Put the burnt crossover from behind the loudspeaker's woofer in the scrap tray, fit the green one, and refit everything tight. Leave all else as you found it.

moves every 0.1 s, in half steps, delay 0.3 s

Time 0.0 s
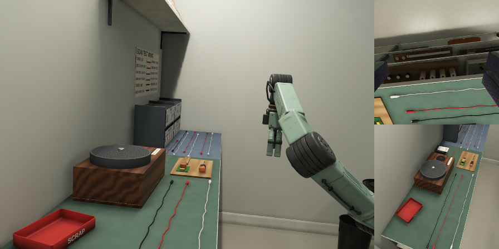C508 R581561529500600500477500403120e583543450

hold
R500496500
R500486500e500486500
R500474500e500472500
R500460500e500460500
R500452500e501456502
R500446500e501452504
R502448501e501452502
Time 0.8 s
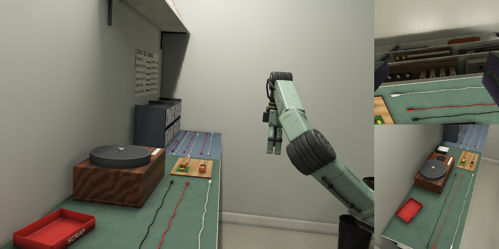C508 R581557529500600500477500403120e583538450

R500454500e500454500
R500456500e500454500
R500456500e500456500
R500460500e500460500
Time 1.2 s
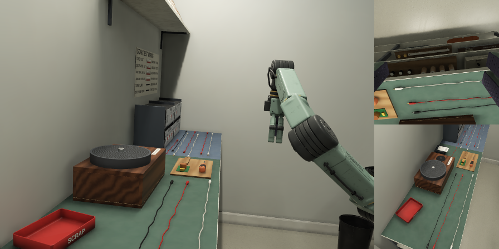C508 R581546529500600500477500403120e584528450

R500460500e500460500
R500460500e500460500
R500460500e500458500
R500460500e500460500
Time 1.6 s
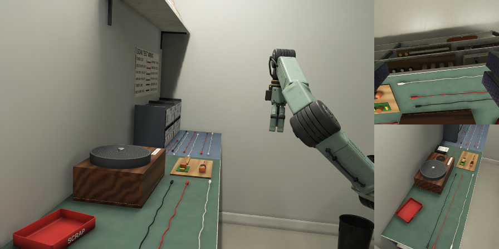C508 R581538529500600500477500403120e584520450

R498462499e500460500
R500460500e500460500
R500462500e498460499
R500470500e497462495
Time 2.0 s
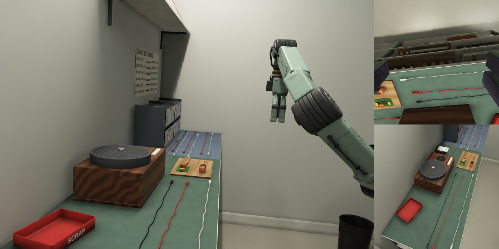C508 R581530529500600500477500403120e584513450

R500484500e497476495
hold
hold
hold
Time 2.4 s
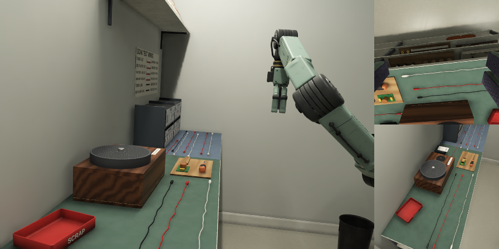C508 R581523529500600500477500403120e583505450

R500498500
hold
B501498501
B504494503
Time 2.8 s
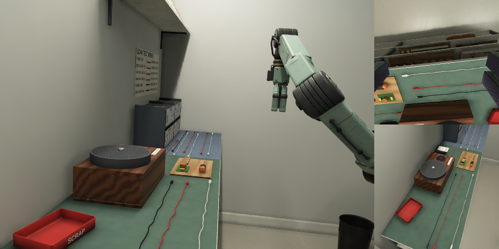C508 R581522529500600500477500403120e583504449

B508489506
B512483509
B516477513
B519471516
B522467518
